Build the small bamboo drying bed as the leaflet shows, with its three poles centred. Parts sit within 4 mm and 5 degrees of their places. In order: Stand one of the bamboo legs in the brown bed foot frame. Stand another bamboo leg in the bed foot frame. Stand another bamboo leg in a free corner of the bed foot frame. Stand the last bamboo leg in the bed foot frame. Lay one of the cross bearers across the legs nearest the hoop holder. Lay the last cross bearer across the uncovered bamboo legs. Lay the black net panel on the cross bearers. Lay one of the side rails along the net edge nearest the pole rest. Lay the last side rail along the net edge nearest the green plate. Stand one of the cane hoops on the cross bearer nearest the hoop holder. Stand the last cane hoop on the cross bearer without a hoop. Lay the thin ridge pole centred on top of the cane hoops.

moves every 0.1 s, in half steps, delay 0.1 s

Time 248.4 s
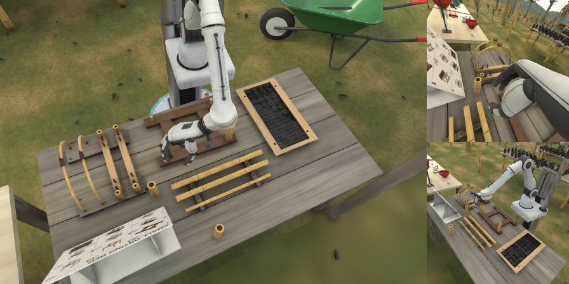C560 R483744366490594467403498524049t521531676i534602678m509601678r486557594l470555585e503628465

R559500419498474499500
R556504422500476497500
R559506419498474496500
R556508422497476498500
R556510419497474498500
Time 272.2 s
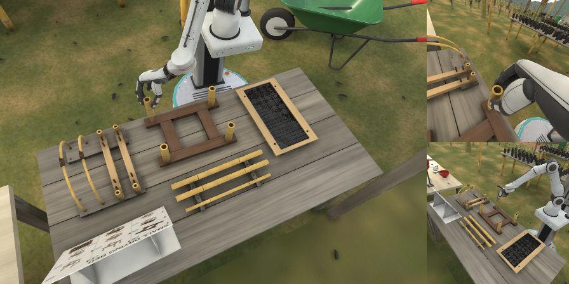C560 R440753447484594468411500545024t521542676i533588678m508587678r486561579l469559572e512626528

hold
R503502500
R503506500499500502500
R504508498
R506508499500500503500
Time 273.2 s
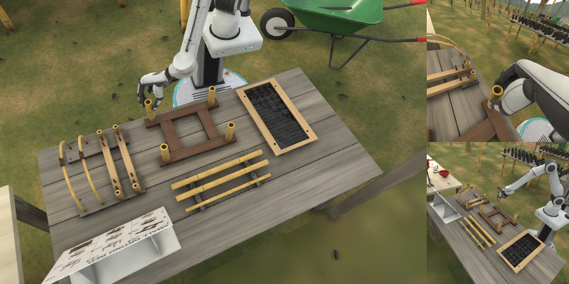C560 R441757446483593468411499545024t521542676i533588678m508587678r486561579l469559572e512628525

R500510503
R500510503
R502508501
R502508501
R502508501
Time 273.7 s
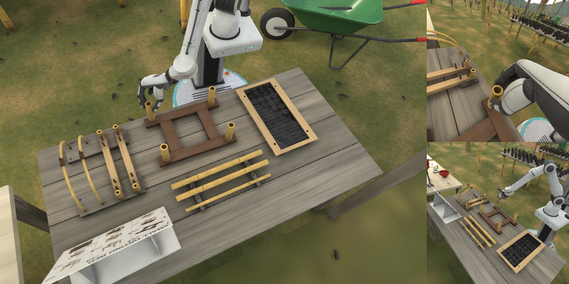C560 R441761446483593468411499545024t521542676i533588678m508587678r486561579l469559572e511629523

R500510503
R500510503
R502510501
R502508501
R502508501t501524492
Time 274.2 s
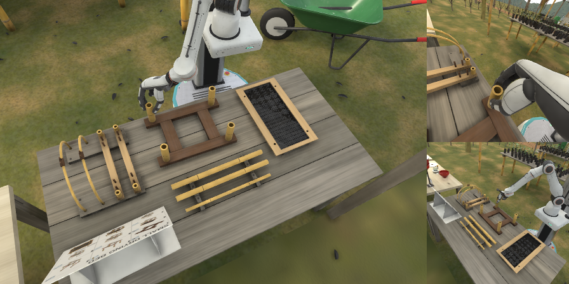C560 R441764446483593468411499545024t521542676i533588678m508587678r486561579l469559572e510631521

R500510503
R502508501
R502498501
hold
hold
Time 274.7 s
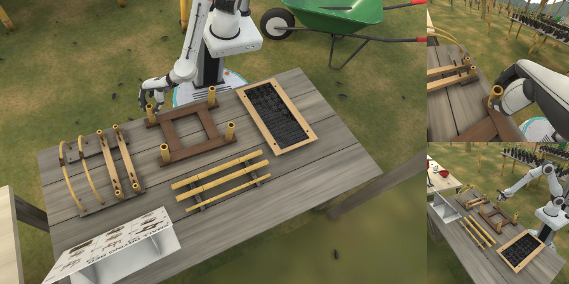C560 R441765446482593468411499545024t521542676i533588678m508587678r486561579l469559572e510631521

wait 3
Rt502523493m500489495
Rt501511497i499494498m500494498
R500496503t500499500i500501500m499500500
Rm500501500
Rt500499500i500502500m500502500
Rt500499500i500502500m500502500
Rt500497500i500503500m500503500
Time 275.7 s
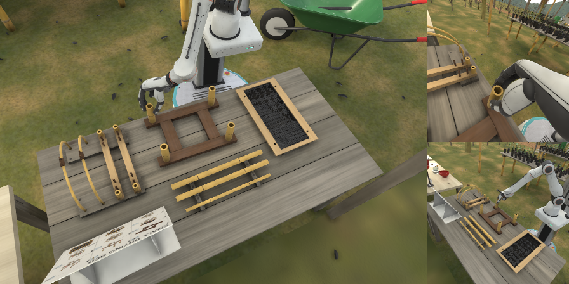C560 R441765446483593468411499545029t521540676i534590678m508590678r486561579l469559572e510631521

Rt500491500i500510500m500511500r500499502l500499502
Ri500510500m501511500r500497509l501497508
Rt501495500r500498506l501498506
Rr500499504l502497505
R502494501t501505500i500496500m500496500r500499508l501499506
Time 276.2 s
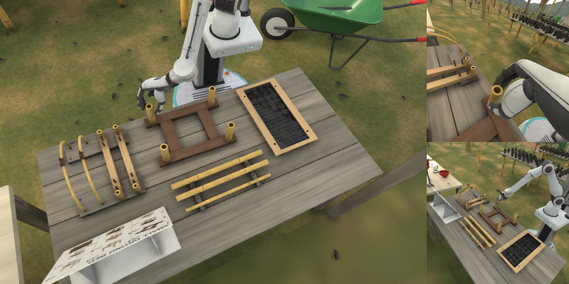C560 R441765446483593468411499545049t521532676i534601678m509601678r486558586l469557578e510631521

R502480501i500498500m500498500r500499507
R502462501t501513498i499495499m500495498r500500502l500501501
R500438500t500499500i500499500m500499500r500500501l500500501
R498426499t500505499i500496499m500495499r500500499l500500499
R493426487500496500500t499496501i501500500m500500501r500500502l500500502
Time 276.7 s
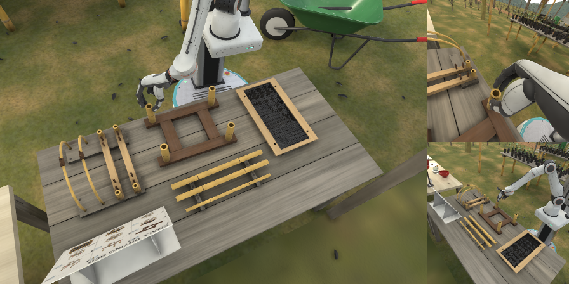C560 R441755446482593468411499545037t522539676i533597678m509597677r486557592l470555583e513626527

R485438473500492500500t500503500i500499500m500499500r499500500l501500500
R475458455500484500500t501509499i499496500m500496499r500501496l501501497
R466480440501476498500t500498501i500500501m500501501r500500501l500500501
R456500424501470498500m500502501l500500502
R449516413500466500500r500500503
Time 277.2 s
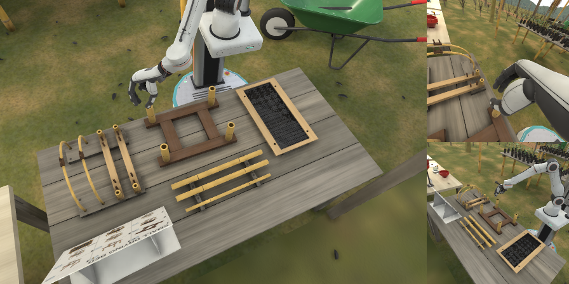C560 R435743434488594467405499531032t522542676i533594678m509595678r486557592l470556583e509628526

R449530413500464500500i500501500r500500501
R449534413499464502500
R447540415499464502500t500499500
R449544419499464502500
R451546423497466500500
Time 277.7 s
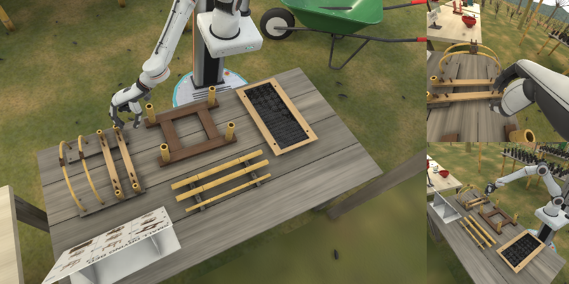C560 R421753410501595468400500497038t521537677i533596678m509597678r486557594l470556585e496644513

R453544427497468500500
R457540435496470502500
R461536446496474502500
R464534451499478502500
R464532456499480502500
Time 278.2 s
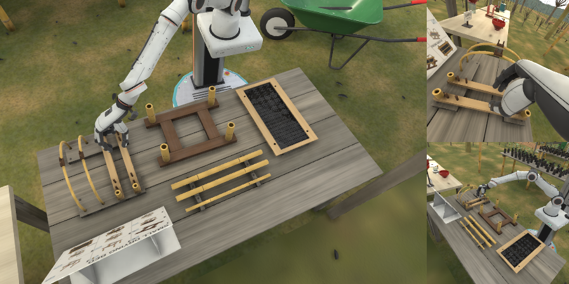C560 R408766390512595471406501467039t521537677i533596678m509597678r486557594l470556585e484666504

R465530460496484502500
R469526468497490500500
R478518480497494500500
R486510489
R494502498
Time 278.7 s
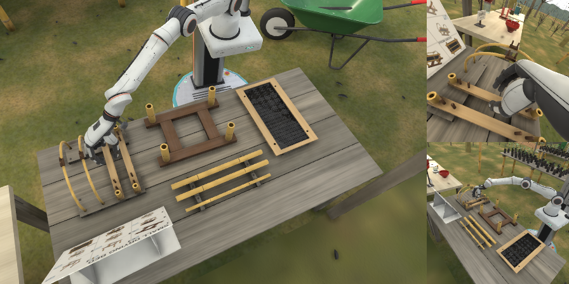C560 R401772382515595472409501458039t521537677i533596678m509597678r486557594l470556585e479686500

hold
hold
R502500501
R502506501
R502516501
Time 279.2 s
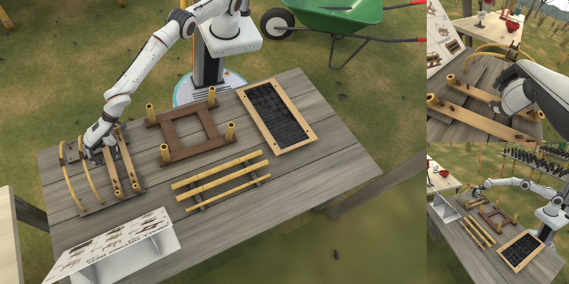C560 R401773382514595471409501458039t521537677i533596678m509597678r486557594l470556585e479687500

R502524501
R502530501t500501500i500499500m500499500
R502530501t500502500m500498500
R500526503t500503500i500497500m500497500
R502520504t500505500i500494500m500494500
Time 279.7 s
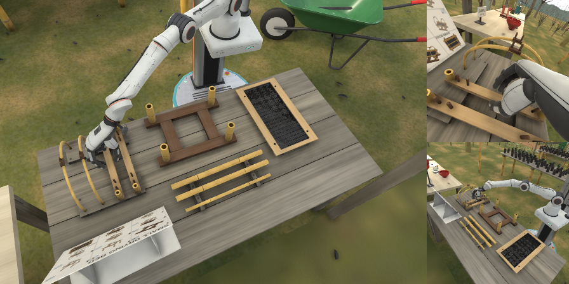C560 R401781382514595471409501458036t522538677i533595678m509595678r486557594l470556585e478692500

R500512503t500505500m500494500
Rt500505500i500494500m500494500
Rt500501500i500499500m500499500
Rt500510497i499495498m500495497r500500498l501500498
Rt501520494i499491497m499491496r500500496l501500496
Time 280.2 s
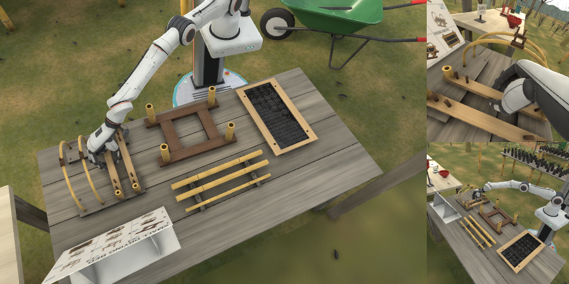C560 R401783382514595471409501458028t522541677i534590679m509590679r486557594l470556585e478694499

Rt502526492i498487496m499488495r500500496
Rt502525492r500500496l501501496
Rt502525492i498487496m500487495r500500496l501501496
R502490501r500500496
R502480501r500501496l500501497
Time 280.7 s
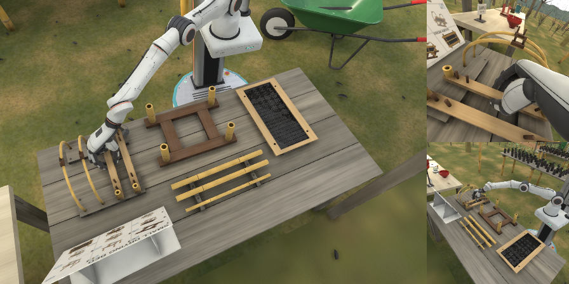C560 R401783382514595471409501458024t521544676i533589678m509589678r486557587l470557578e478693499

R502466501r500501496l500501497
R502460504
R509456507r499501496l500501497
R519454512
R534440519
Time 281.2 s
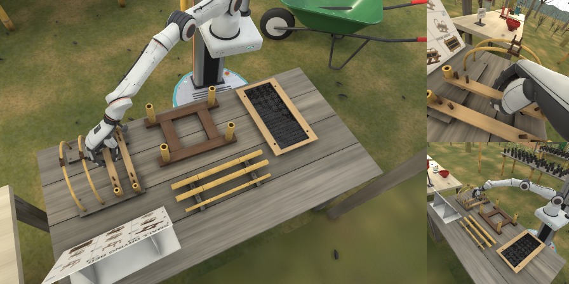C560 R402775383514594471409501458024t521544676i533589678m510589678r486558582l470558574e480683501

R547428527t503525492r500502498l500501499
R555422533500502500500
R560424540
R563428542
R565432546503500500500
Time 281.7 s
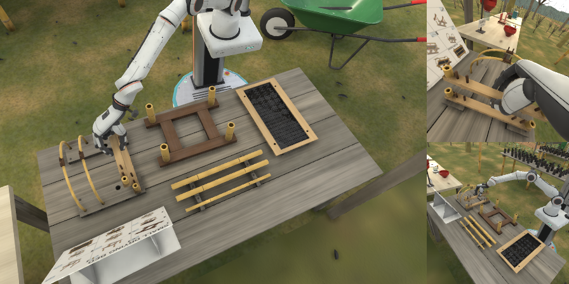C560 R416756390513594469409499459024t522544676i533589678m510589678r486560580l469560572e489653509

R569436552
R571442556504502498500
R573450560
R571460561
R575472567501500498500
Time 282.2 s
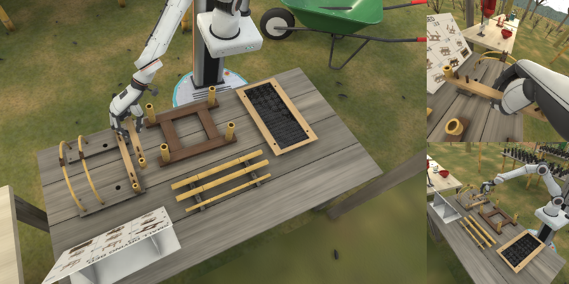C560 R437740406512594470408499461024t522544676i533589678m510589678r486560580l469560572e503632523

R572486567
R562504557502500497500
R545516543
R526520525
R511518511
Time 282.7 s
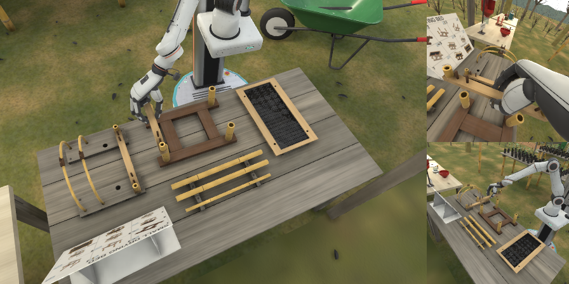C560 R451741419513594470408500461024t522544676i533589678m510589678r486560580l469560572e510624532

R503514505
R502508504
hold
hold
R502498501
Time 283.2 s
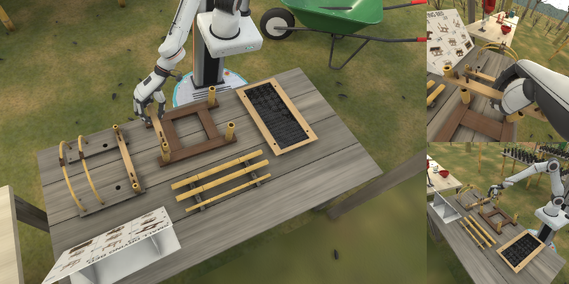C560 R451743419513595470408501461024t522544676i533589678m510589678r486560580l469560572e510625532

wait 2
R500502503
R502508501
R502510501499502502500
R502508501
R502508501
